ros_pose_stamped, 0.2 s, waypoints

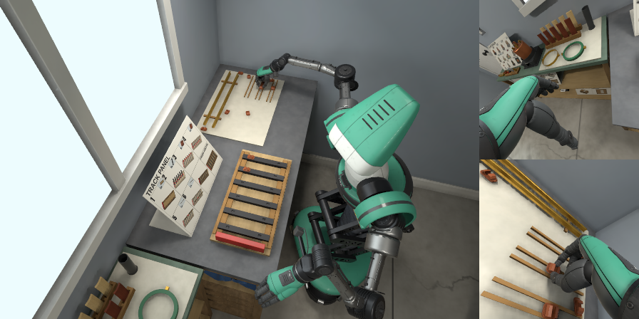R 342 -766 844, 3 -4 -100, 90 -44 4, 4, tips 15 33 124, 16 59 125, 6 44 68, -10 41 61, -21 40 55. L 515 386 1026, 1 -1 -100, -99 -17 -1, 96, tips 15 12 123, 21 -106 124, 4 -106 125, -13 -107 122, -28 -104 102. Base. Camera 662 646 2046, -8 -60 -80, -99 14 0
right_pose: {position: {x: 0.3423, y: -0.7659, z: 0.8436}, orientation: {x: 0.849, y: 0.528, z: 0.002, w: 0.023}}
right_gripper: {position: 0.0036}
right_thumb: {thumb_x: 0.0150, thumb_y: 0.0329, thumb_z: 0.1239}
right_index: {index_x: 0.0161, index_y: 0.0592, index_z: 0.1253}
right_middle: {middle_x: 0.0065, middle_y: 0.0438, middle_z: 0.0683}
right_ring: {ring_x: -0.0098, ring_y: 0.0406, ring_z: 0.0605}
right_little: {little_x: -0.0212, little_y: 0.0398, little_z: 0.0549}
left_pose: {position: {x: 0.5148, y: 0.3860, z: 1.0263}, orientation: {x: -0.765, y: 0.644, z: -0.006, w: 0.001}}
left_gripper: {position: 0.0960}
left_thumb: {thumb_x: 0.0151, thumb_y: 0.0120, thumb_z: 0.1231}
left_index: {index_x: 0.0211, index_y: -0.1057, index_z: 0.1242}
left_middle: {middle_x: 0.0040, middle_y: -0.1062, middle_z: 0.1253}
left_ring: {ring_x: -0.0125, ring_y: -0.1069, ring_z: 0.1215}
left_little: {little_x: -0.0281, little_y: -0.1044, little_z: 0.1022}
base: {forward: 0.0000, left: 0.0000, turn_left: 0.000}

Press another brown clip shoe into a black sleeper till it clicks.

right_pose: {position: {x: 0.3416, y: -0.7642, z: 0.8592}, orientation: {x: 0.849, y: 0.528, z: 0.002, w: 0.023}}
right_gripper: {position: 0.0000}
right_thumb: {thumb_x: 0.0153, thumb_y: 0.0370, thumb_z: 0.1228}
right_index: {index_x: 0.0161, index_y: 0.0553, index_z: 0.1243}
right_middle: {middle_x: 0.0064, middle_y: 0.0437, middle_z: 0.0672}
right_ring: {ring_x: -0.0099, ring_y: 0.0414, ring_z: 0.0590}
right_little: {little_x: -0.0209, little_y: 0.0404, little_z: 0.0541}
left_pose: {position: {x: 0.5149, y: 0.3860, z: 1.0262}, orientation: {x: -0.765, y: 0.644, z: -0.006, w: 0.001}}
